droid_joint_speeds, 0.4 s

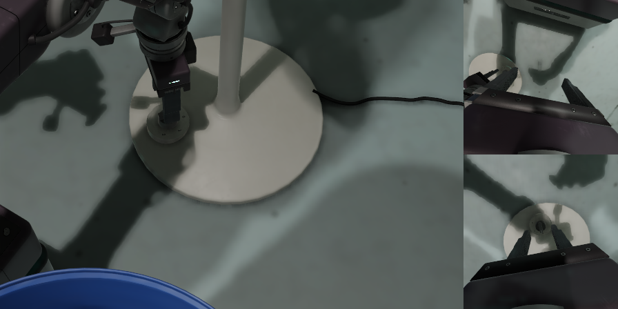R joints -1 84 60 0 36 42, 521 -178 104, 0 0 -100, 65 76 0, 52. L joints -28 42 101 0 37 29, 407 0 300, 0 0 -100, 0 100 0, 110. Torso joints 88. Camera 17 -549 1095, 42 21 -88, 51 -86 4

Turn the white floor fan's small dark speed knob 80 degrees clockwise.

[0.00, 0.19, -0.19, 0.00, -0.01, 0.03, 0.79, 0.00, 0.00, 0.00, 0.00, 0.00, 0.00, 0.00, 0.000]
